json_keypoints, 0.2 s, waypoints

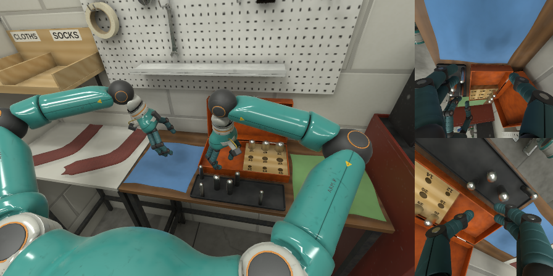R 474 -111 110, 16 2 -99, -63 77 -9, 35, tips 0 -26 145, 12 25 147, -12 26 147. L 531 92 132, 18 -42 -89, 98 8 16, 90, tips 0 54 146, 12 -53 147, -12 -53 147. Base. Camera -34 -179 596, 77 18 -61, 17 -98 -7
{"right": {"points": [454.9, -113.8, 228.0, 491.8, -132.0, 112.0, 457.1, -89.8, 107.3], "thumb": [0.0, -26.4, 145.5], "index": [11.5, 25.3, 146.8], "middle": [-11.5, 25.8, 147.2]}, "left": {"points": [509.6, 141.8, 238.9, 584.9, 96.2, 140.6, 477.0, 87.3, 123.3], "thumb": [0.0, 53.9, 145.6], "index": [11.5, -52.8, 146.5], "middle": [-11.5, -52.9, 146.5]}, "base": [0.0, 0.0, 0.000]}

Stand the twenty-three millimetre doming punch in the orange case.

{"right": {"points": [440.1, -101.5, 224.5, 474.0, -120.1, 107.6, 439.1, -77.9, 103.7], "thumb": [0.0, -26.5, 145.5], "index": [11.5, 25.4, 146.8], "middle": [-11.5, 25.9, 147.1]}, "left": {"points": [509.6, 141.8, 239.1, 585.0, 96.2, 140.9, 476.8, 87.3, 123.5], "thumb": [0.0, 54.1, 145.5], "index": [11.5, -52.8, 146.3], "middle": [-11.5, -53.2, 146.5]}, "base": [-0.2, 0.1, 0.000]}
